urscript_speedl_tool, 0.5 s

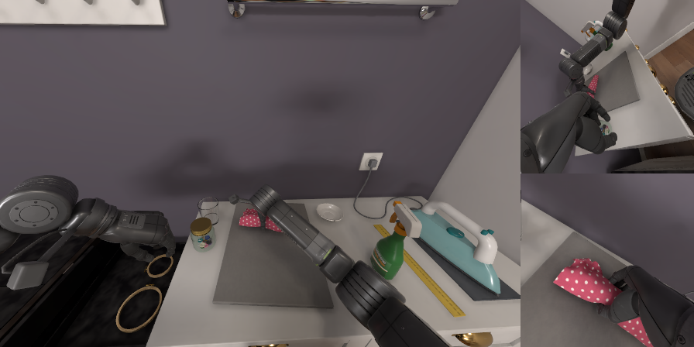R 18 504 499, 0 100 0, 18 0 98, 26, tips 18 31 125, 21 73 126, 4 71 125, -13 68 122, -28 75 109. L -234 361 257, -5 99 16, -95 0 -31, 13, tips 14 -27 124, 15 -66 125, 6 -43 74, -10 -40 66, -22 -39 59. Base. Camera 744, 0 49 87, 100 0 0

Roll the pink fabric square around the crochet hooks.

speedl(in_tool([0.000, 0.000, 0.000, 0.00, 0.00, 0.00]), a=5) # right
rq_move(192) # right
set_thumb([0.000, 0.000, 0.000]) # right
set_index([0.000, 0.000, 0.000]) # right
set_middle([0.000, 0.000, 0.000]) # right
set_ring([0.000, 0.000, 0.000]) # right
set_little([0.000, 0.000, 0.000]) # right
speedl(in_tool([0.000, 0.000, 0.000, 0.00, 0.00, 0.00]), a=5) # left
rq_move(220) # left
set_thumb([0.000, 0.000, 0.000]) # left
set_index([0.000, 0.000, 0.000]) # left
set_middle([0.000, 0.000, 0.000]) # left
set_ring([0.000, 0.000, 0.000]) # left
set_little([0.000, 0.000, 0.000]) # left
set_base([0.000, 0.000, 0.000])
